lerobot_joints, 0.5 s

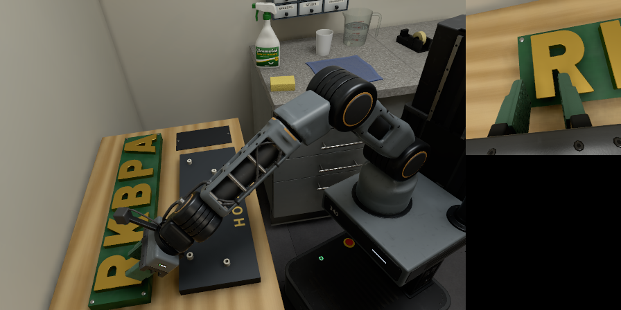R joints 0 36 84 -55 19 -114, 718 -45 939, 72 -26 -64, -33 -94 0, 34. Torso joints 406. Base. Camera 654 380 1523, -29 -70 -65, -89 45 -9
{"j1.pos": -0.3, "j2.pos": 36.3, "j3.pos": 84.4, "j4.pos": -54.6, "j5.pos": 18.6, "j6.pos": -114.0, "grip.pos": 37, "t1.pos": 405.8, "forward.pos": 0.0, "left.pos": 0.0, "turn_left.pos": 0.0}

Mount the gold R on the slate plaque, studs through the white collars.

{"j1.pos": -0.3, "j2.pos": 37.0, "j3.pos": 83.7, "j4.pos": -55.0, "j5.pos": 19.0, "j6.pos": -113.3, "grip.pos": 37, "t1.pos": 405.8, "forward.pos": 0.0, "left.pos": 0.0, "turn_left.pos": 0.0}
